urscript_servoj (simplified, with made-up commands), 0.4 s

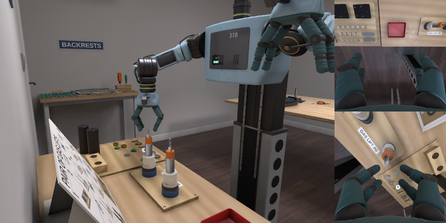R joints 62 39 -77 113 68 -93 105, 404 -105 182, 1 0 -100, 83 -56 1, 39, tips 19 -28 131, 19 28 131, -19 27 131, -19 -27 131. L joints -37 87 67 126 106 -115 127, 321 372 412, 0 0 -100, 0 -100 0, 112, tips 19 66 131, 19 -66 131, -19 -66 131, -19 66 131. Torso joints 775. Base. Camera 758 632 416, -50 -84 -21, -86 51 0
right: servoj([1.0872, 0.6788, -1.3449, 1.9780, 1.1869, -1.6312, 1.8352])
right: rq_move(165)
right: set_thumb([0.019, -0.028, 0.131])
right: set_index([0.019, 0.028, 0.131])
right: set_middle([-0.019, 0.027, 0.131])
right: set_ring([-0.019, -0.027, 0.131])
left: servoj([-0.6514, 1.5105, 1.1699, 2.1989, 1.8532, -2.0130, 2.2127])
left: rq_move(0)
left: set_thumb([0.019, 0.066, 0.131])
left: set_index([0.019, -0.066, 0.131])
left: set_middle([-0.019, -0.066, 0.131])
left: set_ring([-0.019, 0.066, 0.131])
set_torso([0.775])
set_base([0.000, 0.000, 0.0000])

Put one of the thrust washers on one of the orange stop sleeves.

right: servoj([0.9762, 0.8928, -1.4288, 1.9918, 1.0985, -1.4235, 1.3616])
right: rq_move(166)
right: set_thumb([0.019, -0.027, 0.130])
right: set_ring([-0.019, -0.027, 0.130])
left: servoj([-0.6517, 1.5109, 1.1695, 2.1980, 1.8525, -2.0127, 2.2118])
